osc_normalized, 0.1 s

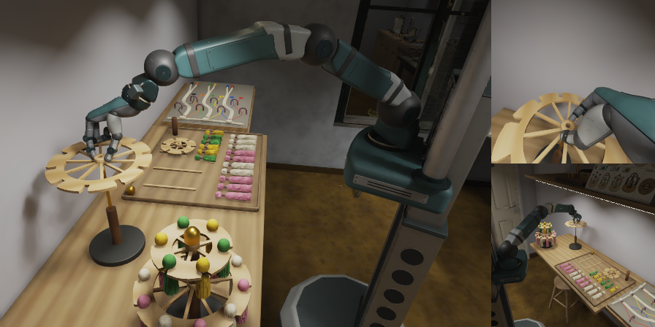R 623 564 282, -10 41 -91, 97 23 0, 10, tips 16 29 124, 15 64 125, 7 45 62. Base. Camera 67 991 658, 36 -78 -51, -89 -45 6

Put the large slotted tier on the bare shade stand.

[0.001, -0.006, -0.008, 0.013, 0.002, -0.019, 1.00, 0.000, 0.000, 0.000, 0.000, 0.000, 0.000, 0.000, 0.000, 0.000, 0.000, 0.000, 0.000]
